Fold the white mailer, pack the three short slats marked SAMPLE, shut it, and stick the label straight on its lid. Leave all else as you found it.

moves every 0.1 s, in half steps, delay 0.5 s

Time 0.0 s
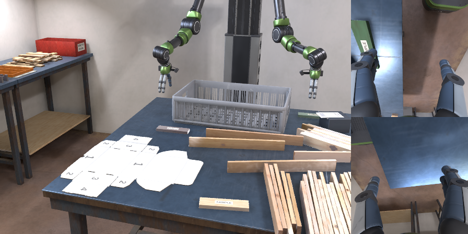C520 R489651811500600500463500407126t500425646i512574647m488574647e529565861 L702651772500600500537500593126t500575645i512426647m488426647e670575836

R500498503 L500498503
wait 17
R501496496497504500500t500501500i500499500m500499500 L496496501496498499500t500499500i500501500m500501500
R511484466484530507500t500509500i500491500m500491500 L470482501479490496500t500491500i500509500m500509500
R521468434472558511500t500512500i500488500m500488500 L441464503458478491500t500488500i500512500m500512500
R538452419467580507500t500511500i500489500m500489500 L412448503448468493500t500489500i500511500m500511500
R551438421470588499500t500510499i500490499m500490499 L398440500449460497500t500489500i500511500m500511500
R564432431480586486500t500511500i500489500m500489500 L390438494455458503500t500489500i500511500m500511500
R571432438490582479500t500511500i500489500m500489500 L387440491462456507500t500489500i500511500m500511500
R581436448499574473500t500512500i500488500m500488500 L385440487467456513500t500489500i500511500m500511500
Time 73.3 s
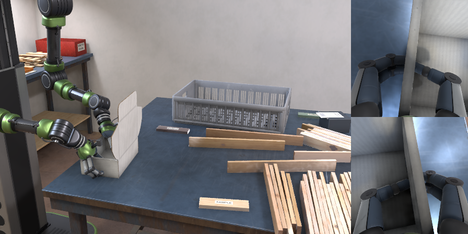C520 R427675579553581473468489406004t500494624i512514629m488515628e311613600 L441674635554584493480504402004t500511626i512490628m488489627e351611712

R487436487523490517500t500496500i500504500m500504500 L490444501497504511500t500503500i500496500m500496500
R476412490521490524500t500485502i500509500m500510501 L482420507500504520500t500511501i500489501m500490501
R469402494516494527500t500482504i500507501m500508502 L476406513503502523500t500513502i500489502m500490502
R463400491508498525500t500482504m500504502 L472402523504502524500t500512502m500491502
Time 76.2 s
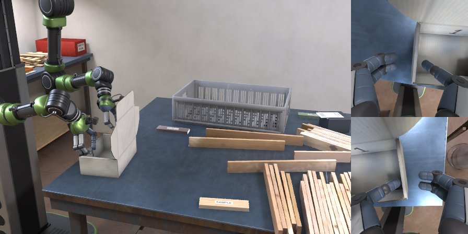C520 R419649575532594488474497403034t500474629i512525630m488525630e318614598 L435649641534594495477504403059t500539640i512463641m488463641e350612709

Rt500498502i500502502m500502502 Lt500501500
Rt500487511i500512510m500513510
Rt500469517i500530517m500530517
Rt500459514i500537514m500538514
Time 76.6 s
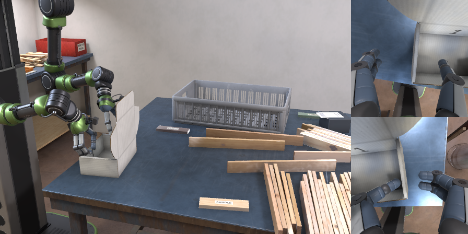C520 R419649575532594488474497403034t500474629i512525630m488525630e318614598 L435649641534594495477504403126t500574646i512429647m488429647e350612709

Rt500465506i500532507m500533507
Ri500518501
Rt500491499i500512499m500511499
Rm500506499
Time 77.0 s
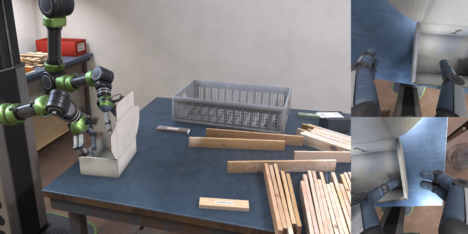C520 R419649575532594488474497403048t500467636i512532637m488531637e318614598 L435649641534594495477504403126t500575645i512426646m488426647e350612709

hold
R483488480490490493500t500509500i500491500m500491500 L497496500t500492500i500509500m500509500
R458472446472472480500t500512500i500488500m500488500 L496488501t500488500i500512500m500512500
R435458415455458472500i500489499m500489499 L494482503t500489500i500511500m500511500
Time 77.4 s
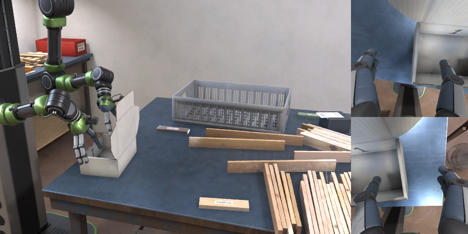C520 R419649575532594488474497403125t500427646i512569648m488569648e318614598 L435649641534594495477504403126t500575646i512426647m488426647e350612709

R425450400446452469500t500510499i500490499m500490499 L494480503t500489499i500511499m500511499
R424446395443452474500t500510500i500489500m500489500 L496480501t500489500i500511500m500511500
R424444395441454480500t500511500i500488500m500488500 L500478500t500489500i500511500m500511500
R427442395441458486500t500504500i500499500m500499500 L501478499t500499500i500501500m500501500
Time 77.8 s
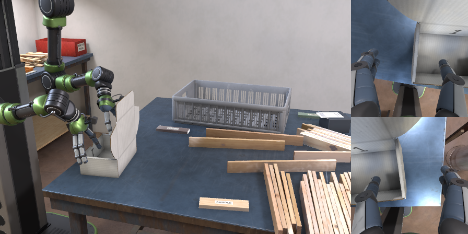C520 R417648573535593486478494403122t500430646i512569647m488569647e318614599 L435649641534594495477504403123t500571646i512431647m488431647e350612709

R427442395439460493500t500507500i500495500m500495500 L501478499t500493500i500506500m500506500
R425440397439462499500t500502500 L500478500t500497500i500503500m500503500
R424440398438464503500t500504500m500495500 L499478501t500496500i500505500m500505500
R421438398441466508500t500505500i500496500m500496500 L499480501t500496500i500503500m500503500
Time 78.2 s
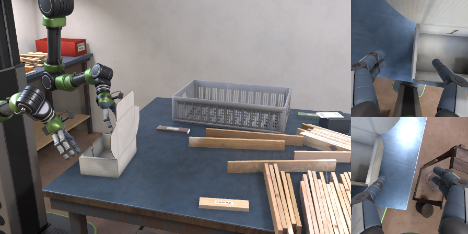C520 R403638553559575471505461408091t500445646i512553647m488553647e310612608 L434645641534594495477503403091t500555646i512447647m488447647e351612709

R421438398441466514500t500516499i500489500m500489500 L499480501t500486499i500511500m500511500
R421436398441466520500t500503500i500497500m500497500 L499480501t500497500i500503500m500503500
R421436401442468524500t500497500i500501500m500501500 L499480501t500502500i500499500m500499500
R434446419453474524500 L497484503t500506500m500496500
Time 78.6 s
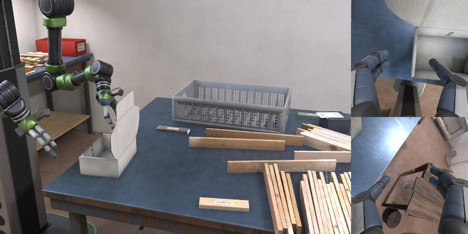C520 R392628537569562463521434428083t500449646i512549647m488549647e312612612 L434641641534594495477503403083t500551646i512451647m488450647e352612709

R459468453 L497490503
R482486482
R494496497496500501500m500501500 L499498501
hold
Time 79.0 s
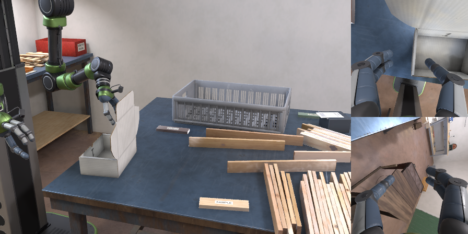C520 R379617519573553458539416462068t500458646i512543647m488543647e318613608 L434638641534594495477503403069t500543646i512457647m488457647e352612708

hold
R500498500
B500501500
B500504500
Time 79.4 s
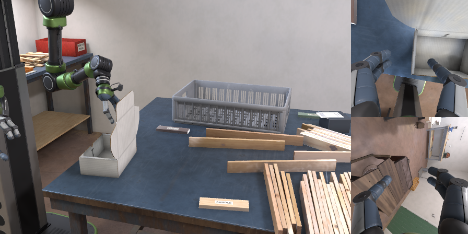C520 R372612511572553456549416480077t500452646i512546647m488546647e321614602 L434636641534594495477504403078t500548645i512453647m488454647e353612708

B500509501
B500514501
B500519501
B499523501
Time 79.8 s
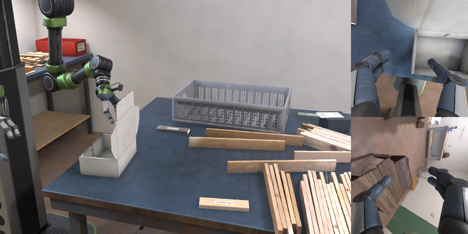C520 R372612510572553455549415480078t500452646i512547647m488547647e321614602 L434636641534594495477504403078t500548645i512453647m488453647e353612708

B499527502
B499532503
B499536503
B499540502
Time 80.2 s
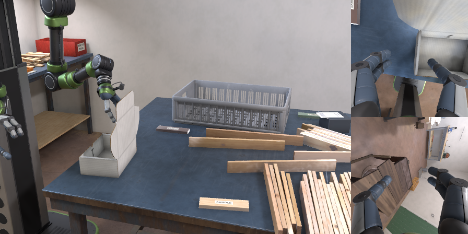C520 R374612515572553456549415480078t500452646i512547647m488547647e324614607 L436636646534594496477504403078t500548645i512453647m488453647e355612713

B499544503
B499548503
B499551504
R499498504 B499554504
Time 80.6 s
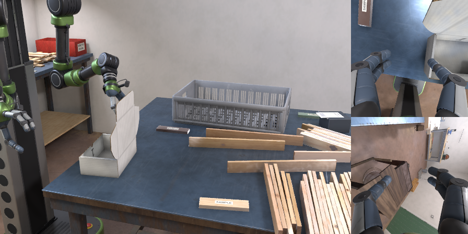C520 R379612527573553456549415480078t500452646i512547647m488547647e327614616 L440636658534594496478504403078t500548645i512453647m488453647e358612722

B499557504
B499560504
B498563504
B498566504
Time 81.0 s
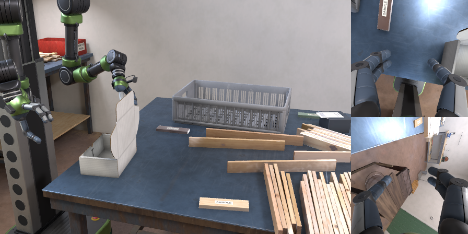C520 R388612546573553457550415481078t500452646i512547647m488547647e335614634 L448636677534594496479504402078t500548645i512453647m488453647e365612740

B498568505
B499569505
B499570505
B498572505
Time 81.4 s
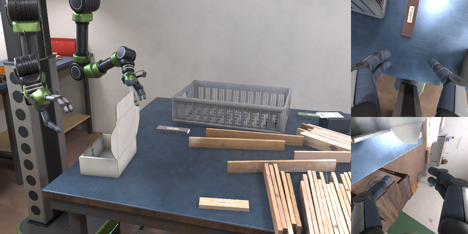C520 R399612570574553458550415482078t500452646i512547647m488547647e345614657 L457636702534594497480504402078t500548645i512453647m488453647e373612764

B498573505
B498574505
B498574505
B498574505
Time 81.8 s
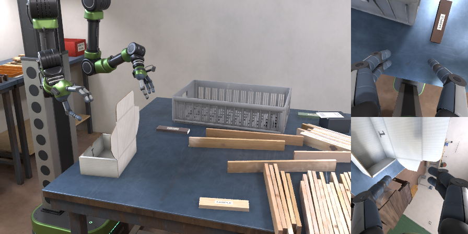C520 R411612600574553458550415482078t500452646i512547647m488547647e356614685 L468636733534594497481504402078t500548645i512453647m488453647e383612792

B499574505
B499573505
B498572505
B498571505
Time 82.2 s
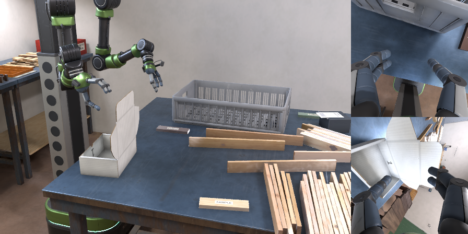C520 R424612631575553460550415483078t500452646i512547647m488547647e367614716 L478636765534594497483504402078t500548645i512453647m488453647e392612823

B498570505
B498569505
B498567504
B499564504
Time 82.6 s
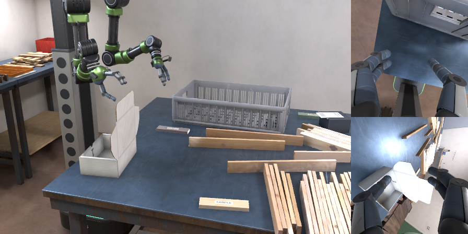C520 R437612663575553461551415484078t500452646i512547647m488547647e378614747 L489636798534594498484503401078t500548645i512453647m488453647e402612854

B499561504
B499559504
B499556504
B499552504
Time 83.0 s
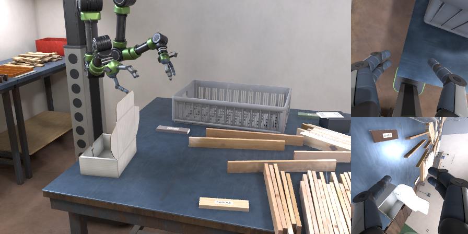C520 R448612693576553462551415485078t500452646i512547647m488547647e388614776 L498636829534594498486504401078t500548645i512453647m488453647e410612884

B499549504
B499546503
B499542503
B499537502
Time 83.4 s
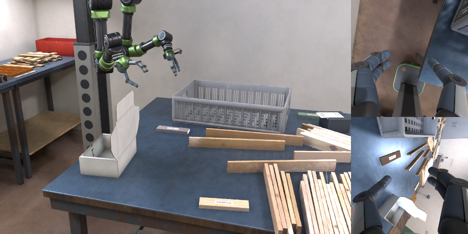C520 R458612720576553463551415485078t500452646i512547647m488547647e397614803 L506636856534594499487503401078t500548645i512453647m488453647e418612911

B499533502
B499529502
B499525502
B500521502
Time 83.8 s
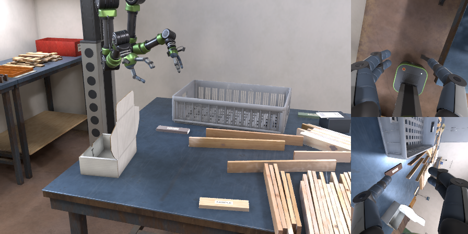C520 R465612741577553464551415486078t500452646i512547647m488547647e404614824 L512636878534594499488503401078t500548645i512453647m488453647e423612932

B500516501
B500511501
B500507500
hold
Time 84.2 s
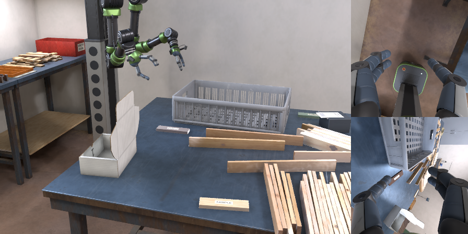C520 R470612756577553464551415486078t500452646i512547647m488547647e409614841 L516636893534594499489503401078t500548645i512453647m488453647e427612949

B506505501
B515512503
B525521505
B532528507
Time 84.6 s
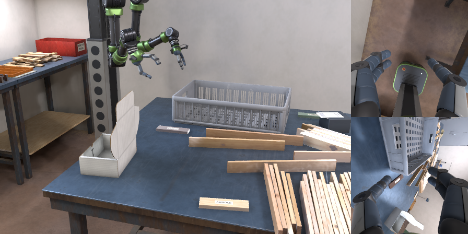C520 R472611762577553464551415487078t500452646i512547647m488547647e410614846 L517636899534594499489503401078t500548645i512453647m488453647e429612954

B539534508
B544538509
B547541510
B548542510
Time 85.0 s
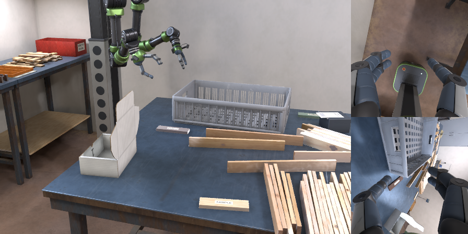C520 R476612763578552465551415486078t500452646i512547647m488547647e414614848 L521635900535594500490504401078t500548645i512453647m488453647e432612956

B547541510
B544538510
B540534509
B534529507
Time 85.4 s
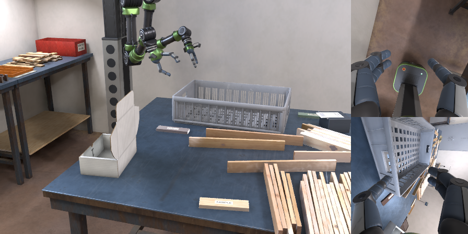C520 R506612778579553467552415488078t500452646i512547647m488547647e442614860 L547636916534594501493504400078t500548645i512453647m488453647e456612969

B527523505
B519516504
B510508502
B504502501
